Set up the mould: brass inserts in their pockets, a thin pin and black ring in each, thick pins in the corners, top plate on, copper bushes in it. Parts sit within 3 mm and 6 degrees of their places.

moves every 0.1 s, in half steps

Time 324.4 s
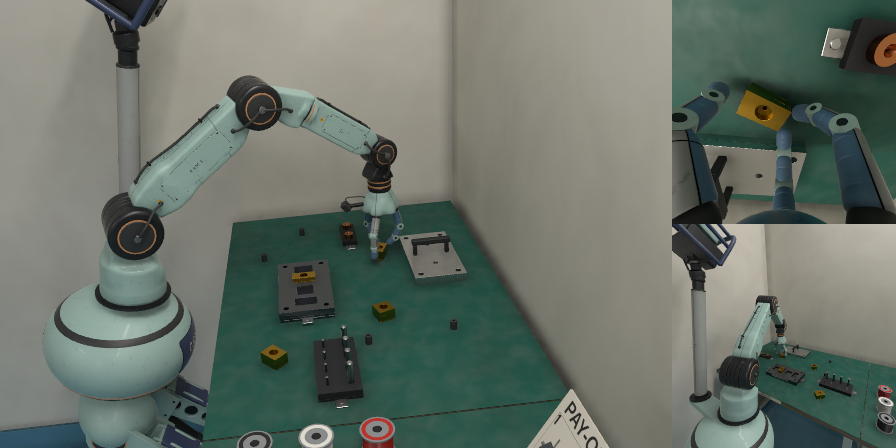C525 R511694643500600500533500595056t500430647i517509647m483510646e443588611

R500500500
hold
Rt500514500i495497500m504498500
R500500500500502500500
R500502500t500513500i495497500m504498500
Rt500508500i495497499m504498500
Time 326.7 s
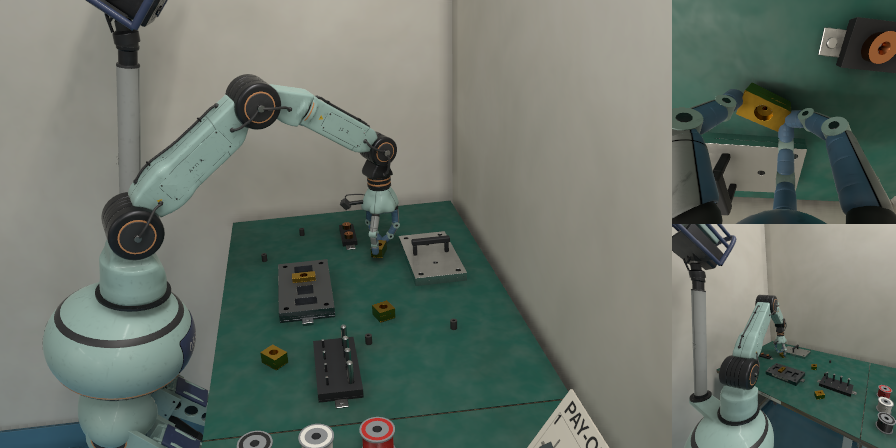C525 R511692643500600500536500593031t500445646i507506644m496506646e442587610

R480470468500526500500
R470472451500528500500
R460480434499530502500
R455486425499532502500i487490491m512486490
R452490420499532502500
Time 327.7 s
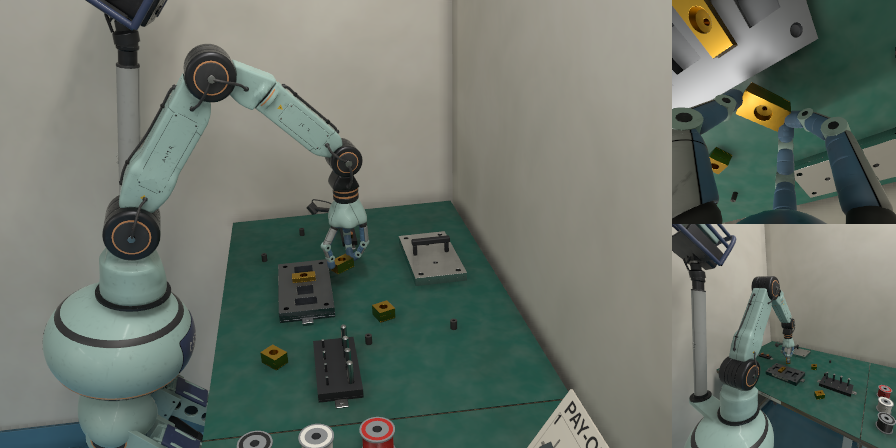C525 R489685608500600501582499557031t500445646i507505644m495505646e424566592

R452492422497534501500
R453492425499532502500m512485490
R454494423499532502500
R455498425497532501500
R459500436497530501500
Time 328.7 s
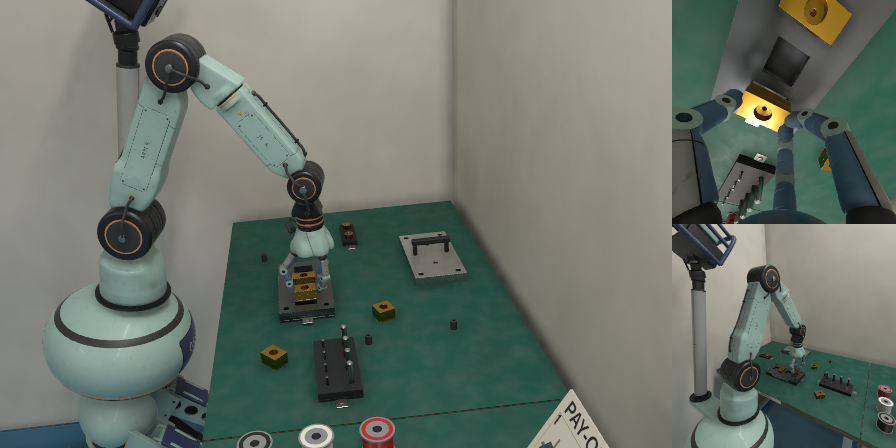C525 R470686578500600500600500507031t500445646i506505644m495505646e412558583

hold
hold
R500504500497500501500
R501510498494500504500
R501510498
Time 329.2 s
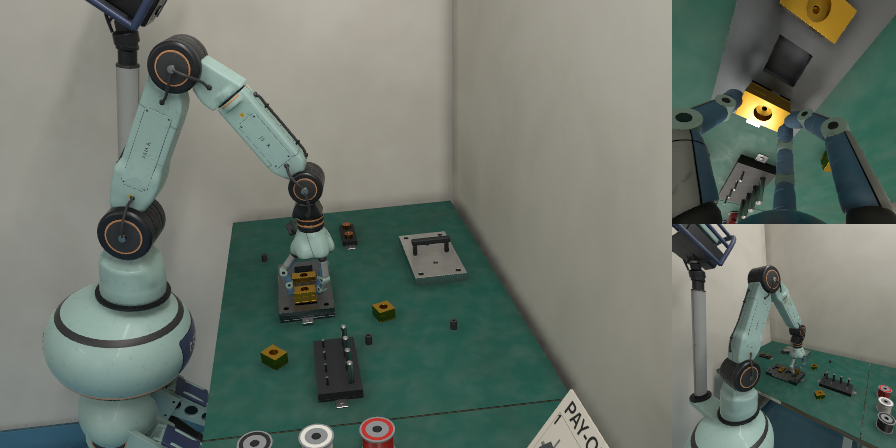C525 R470687578499600498600501507031t500445646i506505644m495505646e414559583

R500508500i488489490m510485491
R499508502
R500508500
R500512500
R500514500
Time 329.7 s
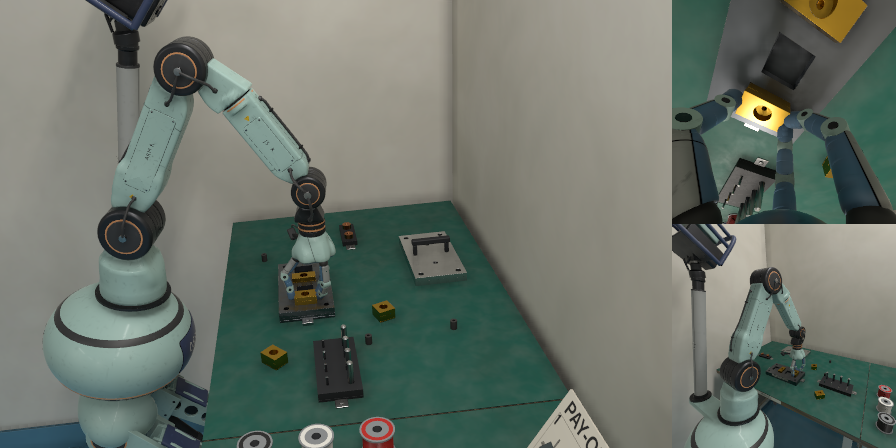C525 R470690577498600497600502507031t500445646i506505644m494505646e416560583

hold
hold
hold
hold
Rt500494500i503502500m497501500
Rt500488499i504502500m496502500
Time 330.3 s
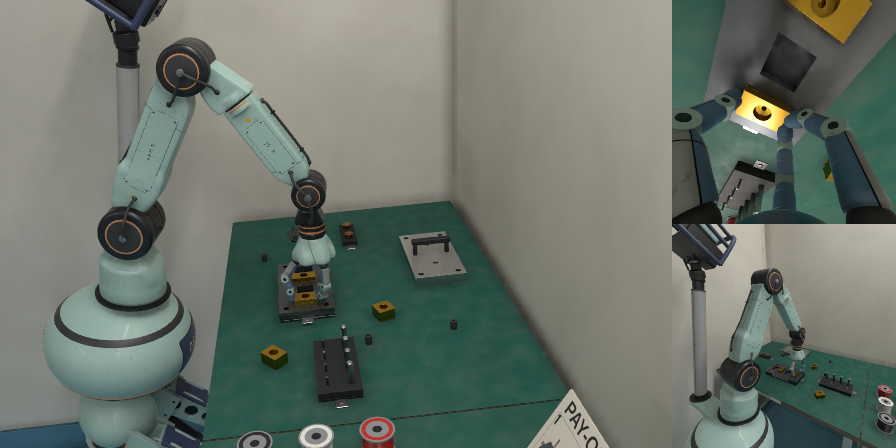C525 R470691578498600497600502507032t500443646i506505644m494505646e417561583

Rt500486498
Ri504502500m496502500
R500502500t500500501i504502500m496502500
Rt500505501i505503500m496502499
Rt500506502i506503502m495502500
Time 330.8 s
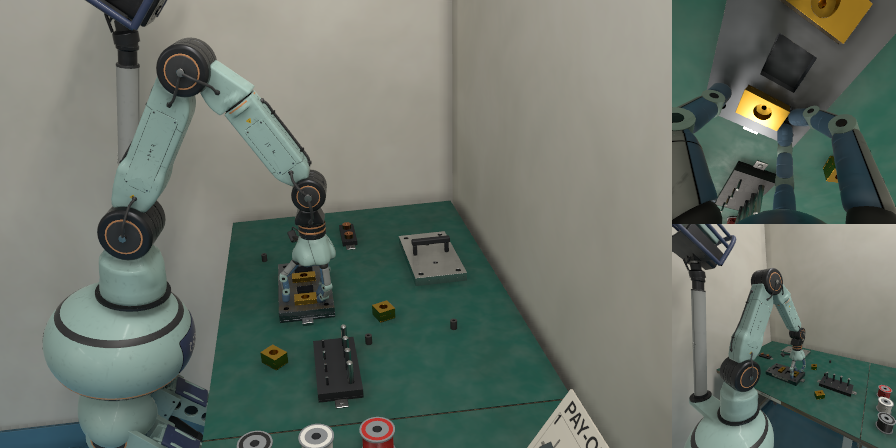C525 R470691578498600497600502507047t500433646i512508643m489508646e417561583

Rm494503501
Rt500503500i503501502
Ri501500501m495502502
Rt500501500m495502502
Ri500500501m495501502
R500500500m495501502
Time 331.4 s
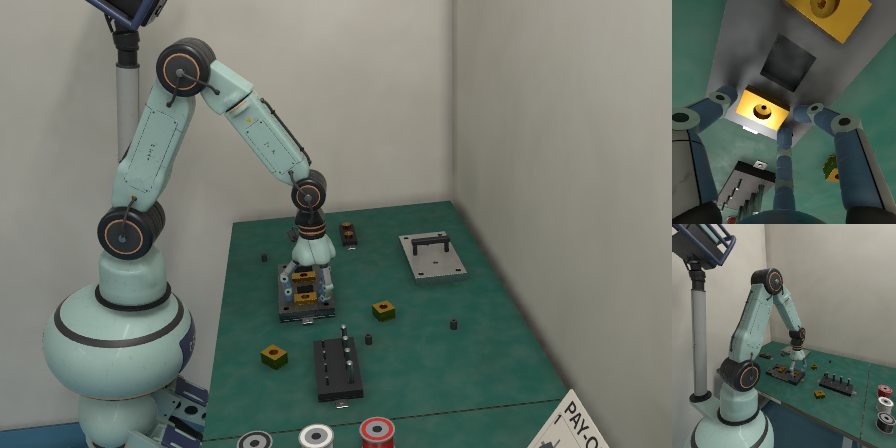C525 R470691578498600497600502507051t500438647i517510646m483510647e417561583

R500492500m496501502
R499480497500502500500m498501502
R497472492500510500500m502500500
R495468485500518500500i500499500m503499499
R488472461501524498500m503499498
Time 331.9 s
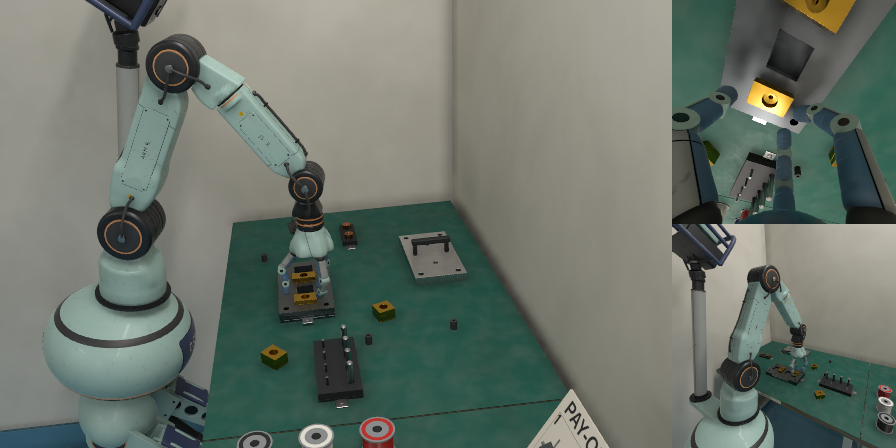C525 R469685575498600497600502498052t500438647i517510646m482510648e412559583

R481478436501528498500
R473486418501532498500
R470494410500534500500
R469500406500536500500
R470502404500536500500
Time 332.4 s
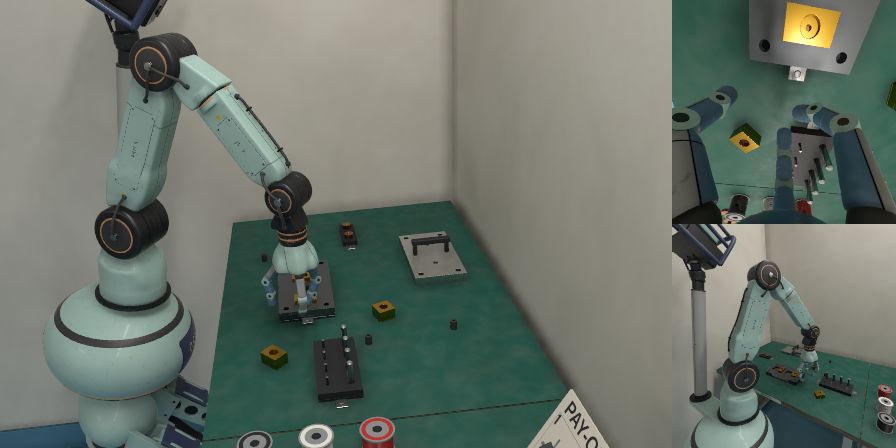C525 R461683551499600499594500466051t500438647i517510646m484510647e407557578

R469502406498536499500
R469502407498534499500
R473506413500534500500
R477510428500534500500
R485514451500530500500
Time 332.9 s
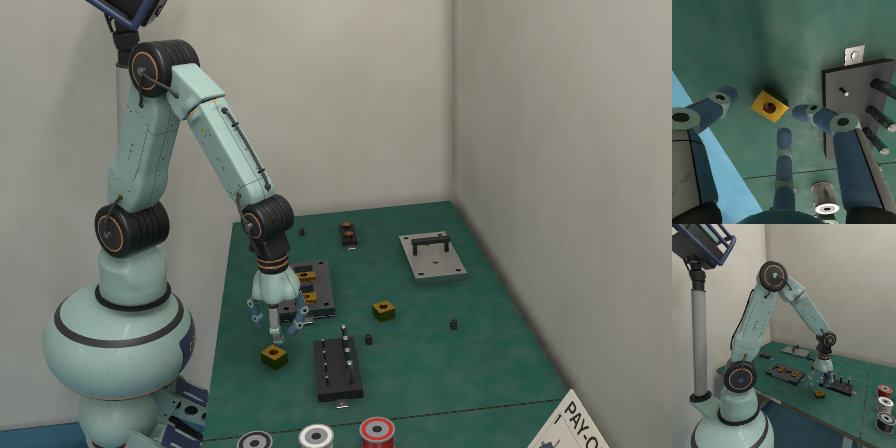C525 R453684529500600500579500438051t500438647i517509646m484510647e409558570

R492514473498526499500
R494510487497516501500
hold
hold
hold
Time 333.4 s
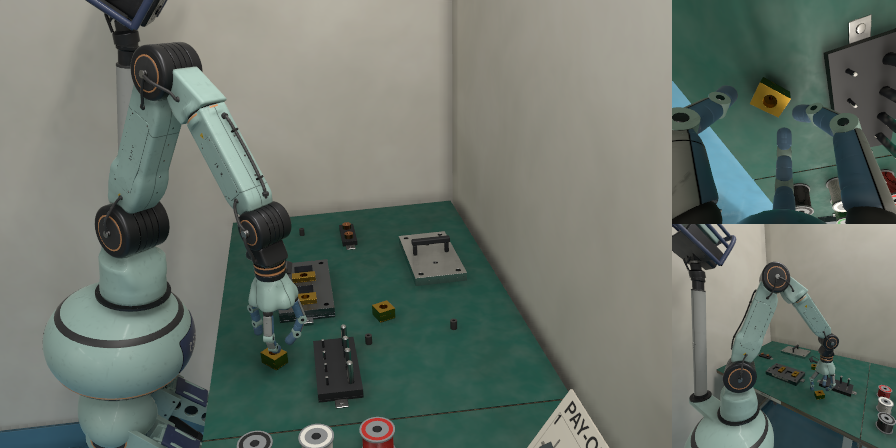C525 R452686527500600500573500431051t500438647i517509646m484510647e410559568

R501508498
R501518498
R501528498
R501534498
R500530500
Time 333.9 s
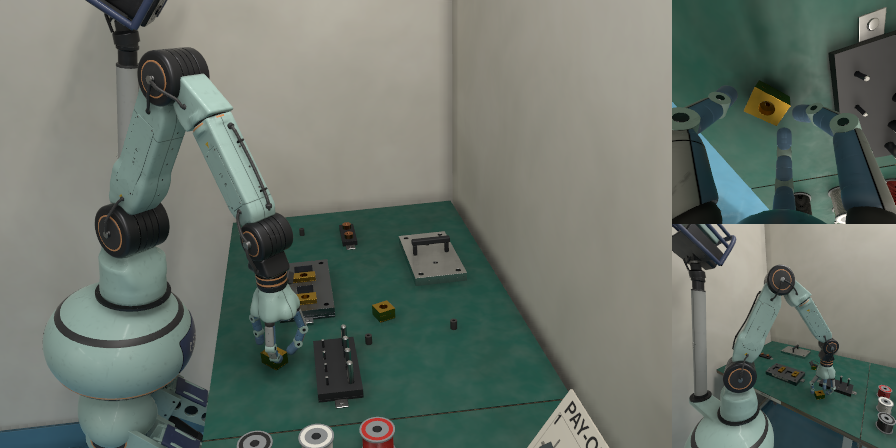C525 R453692526500600500573500431051t500438647i517509646m484510647e414561565

R498520499
R498510499
hold
hold
hold
R500502500501502498500t500510500i496498500m504497500
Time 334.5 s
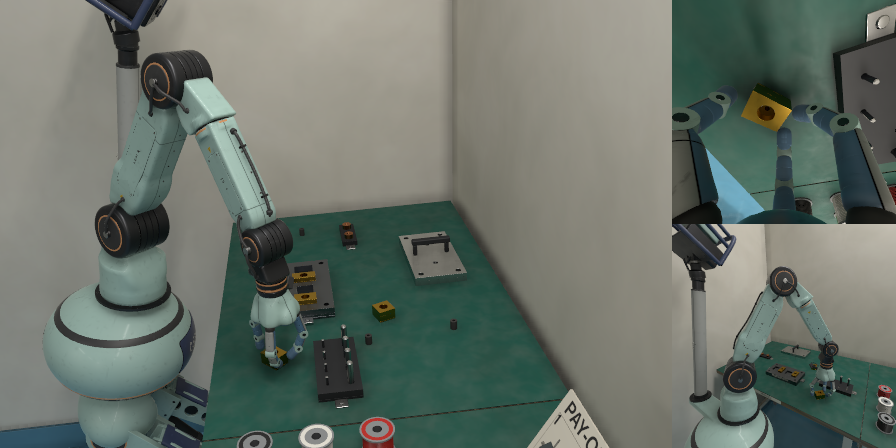C525 R452694526500600500573500431051t500438647i517509646m484510647e416562564

R500504500
Ri496498500m504497500
Rt500505500i496498500m505497500
Rt500505500i496498500
Rt500505500i496498500m505497500
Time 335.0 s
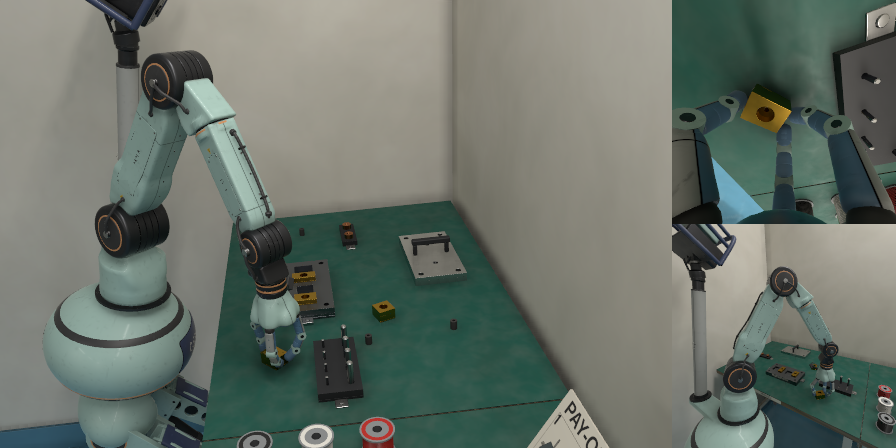C525 R452695526501600500572500431036t500449647i511507647m489507647e416562564

Rt500499500i498498500m505497499
Rt500499500i501500500m506496499
Rt500501500i499499499m502498499
R499500502t500509499i492495495m507494495
Rt500515498i485491490m514490489
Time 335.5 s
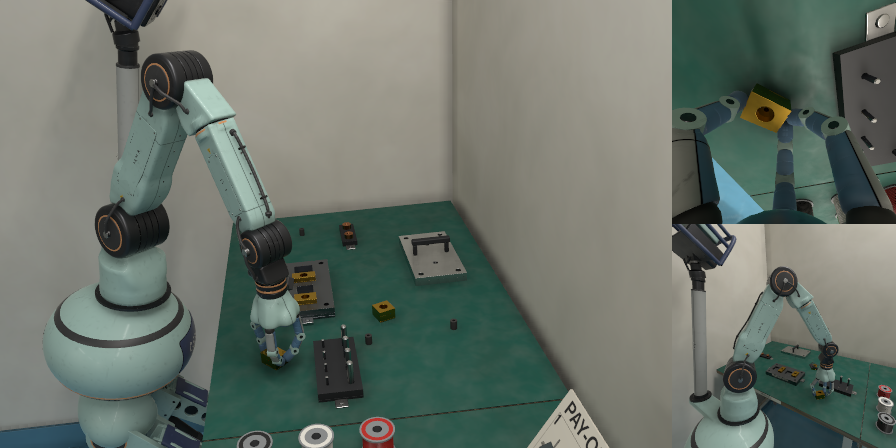C525 R452695526501600500572500431030t500450647i508506645m494506647e416562564

Rt500518497i482489488m518487486
Ri485490490
Ri485490490m516489489
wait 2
R500492500
R501482503500498500500
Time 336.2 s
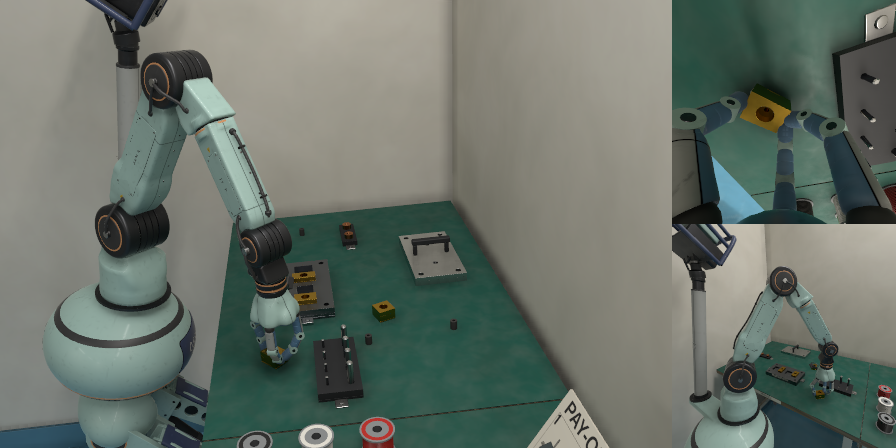C525 R452694526501600500572500431027t500450646i506505645m495505646e415562564

R501470507500492500500
R503460519500484500500
R506456543500480500500
R510460571499480502500
R513472591501480503500
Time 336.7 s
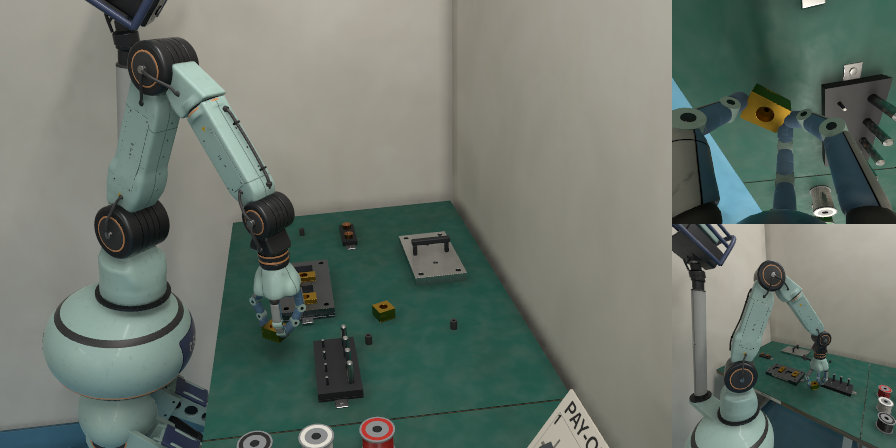C525 R454685536500600499581499441027t500450646i506505645m495505646e408557572

R514484603502478501500
R515490606502476501500m515488489
R514490605502476501500
R515490607502476501500
R515492607503476499500
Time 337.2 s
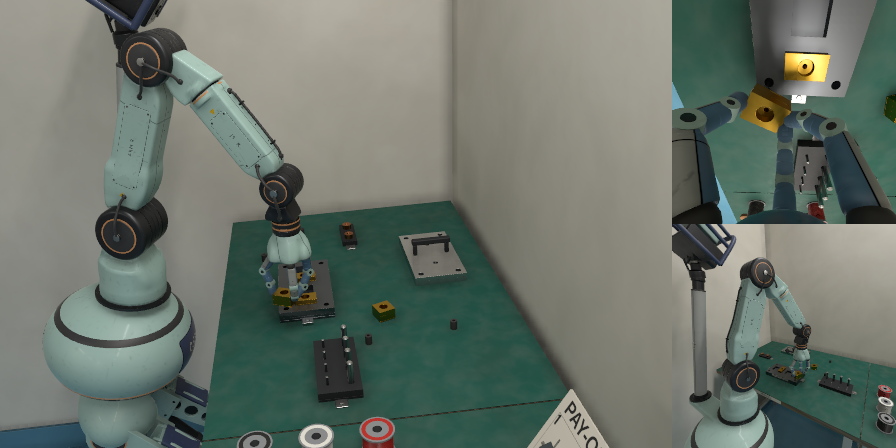C525 R459681567500600499593499462027t500450646i506505645m495505646e402554581

R515492606503476499500
R515492606502474501500
R515492606502474501500
R515492606504476502500
R517494606504478502500
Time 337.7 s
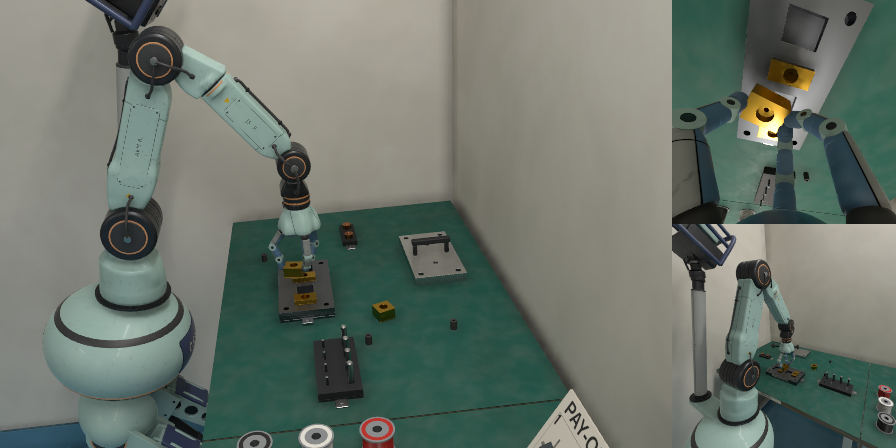C525 R463680595500600499599500485027t500450646i506505645m494505646e403555586

R515500606502478501500
R514512592502478501500
R510522575503478499500t500518497m514489489
R507528546503480499500
R504528521502482501500
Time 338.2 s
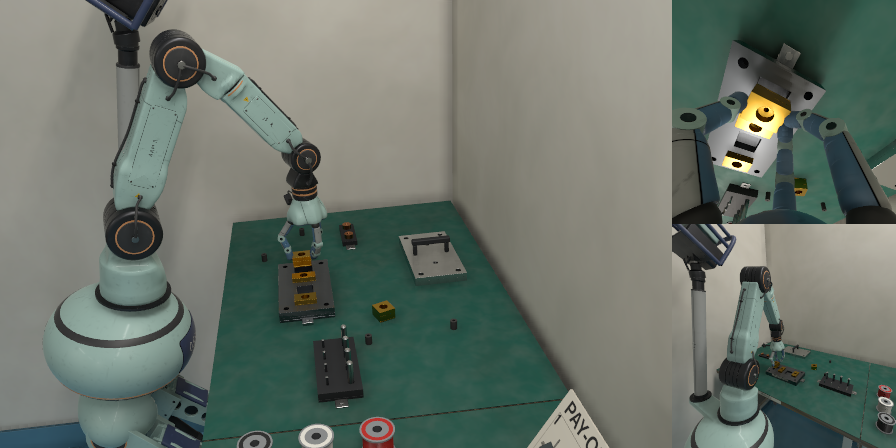C525 R466685615501600499600499504027t500450646i506505645m494505646e410558592

R501518507
R501506503502496501500
hold
hold
R501504498
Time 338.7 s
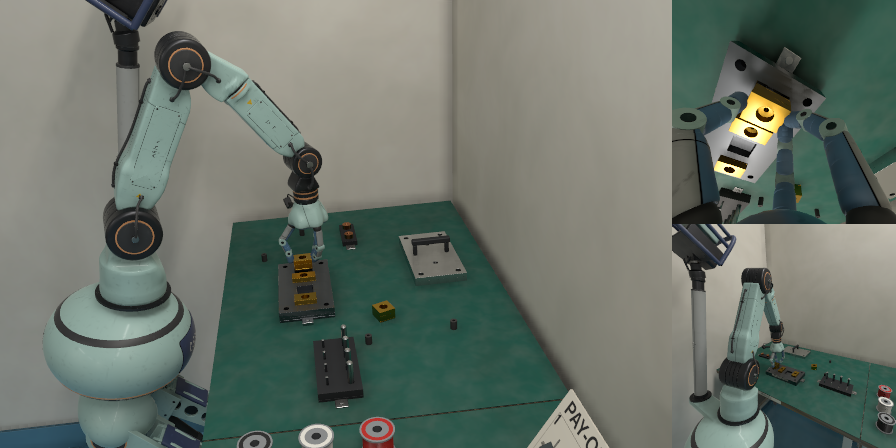C525 R467686615500600500600500508027t500450646i506505645m494505646e413559593

R500508500500502500500
R498508499
R500506500m514489490
R500508500
R500510500
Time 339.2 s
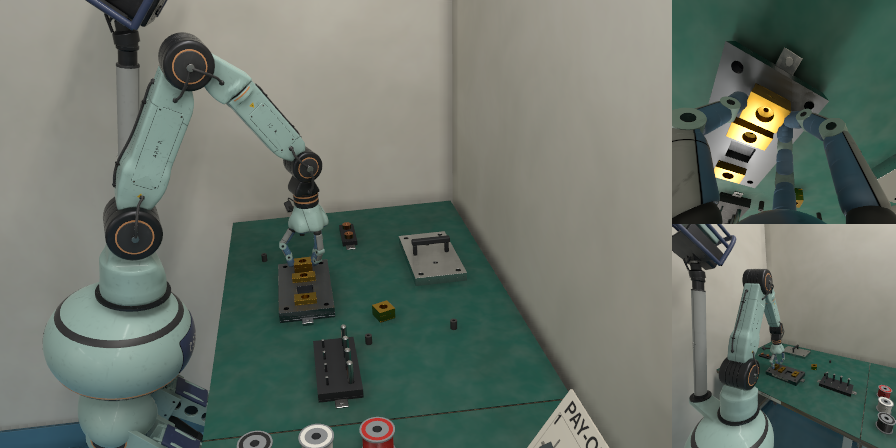C525 R466689615500600500600500507027t500450646i506505645m494505646e414560593

R500512500
R500512500
R500508500
hold
hold
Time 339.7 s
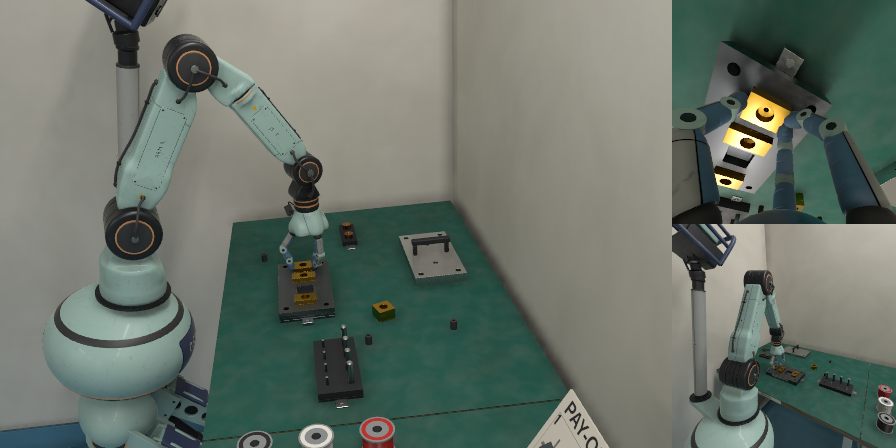C525 R466691615500600500600500507027t500450646i506505645m494505646e416561594

Rt500493500i505502501m496502500
Rt500490500
Rt500488499i505502501
Rt500495500i506502501m496502500
R500502500t500503500i506502501m496502500
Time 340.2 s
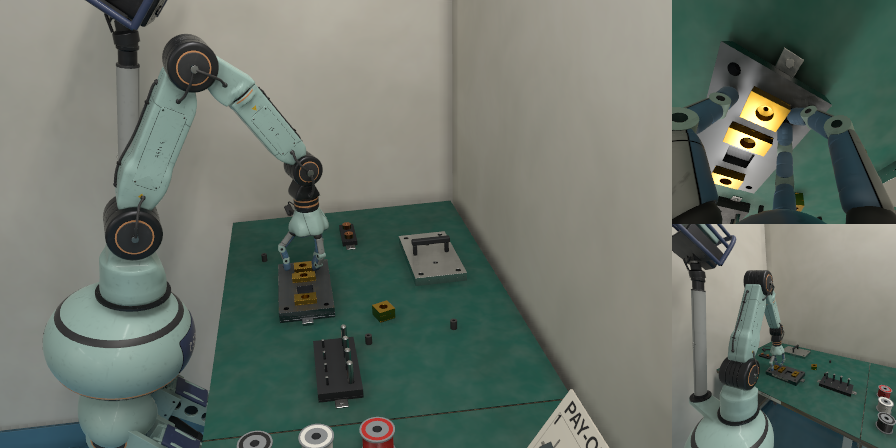C525 R466691615500600500600500507042t500439646i512507646m490507646e416561594

Rt500506500i506503501m495502500
Rt500505500m494503501
Ri507504502m494503501
Ri508505502m494503501
Rt500501500i508505502m494503501
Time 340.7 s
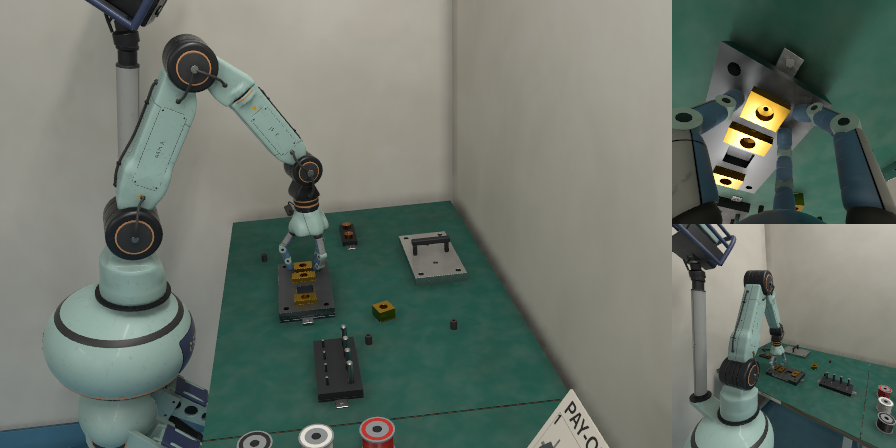C525 R466691615500600500600500507047t500445646i518510646m483510646e416561594

Ri507504503m495502502
Ri503502502m497500502
R500500500i499499501m501499501
R500494500i496497501m503497501
R500484500
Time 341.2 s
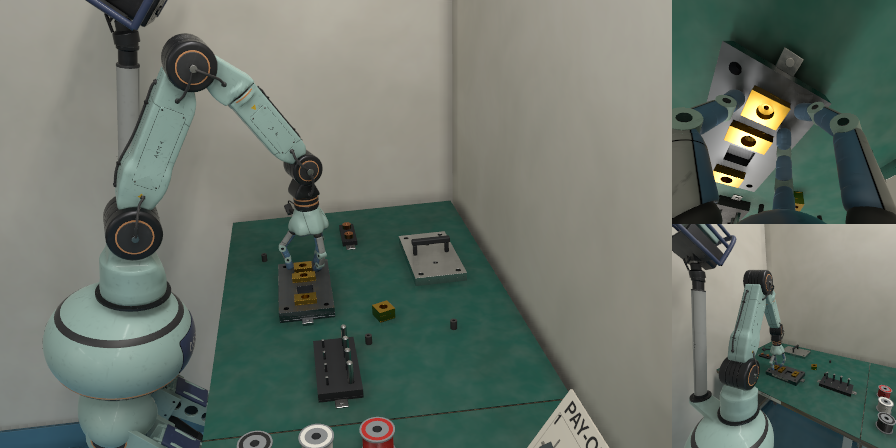C525 R466690615500600500600500507047t500446646i518510648m482510648e415561594

R503472497500498500500i498499499m502499499
R511468489500494500500
R528470473500492500500
R545476453499490502500
R560486438499488502500
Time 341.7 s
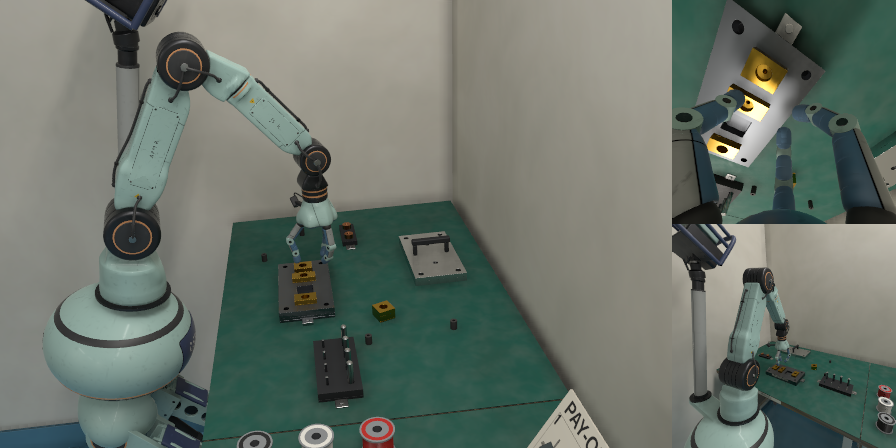C525 R474683608500600500599500514045t500446646i517509647m484509647e413559591

R569496431500488500500
R572500428501488498500
R571500425500486500500
R571500425498486499500
R571502425499488497500
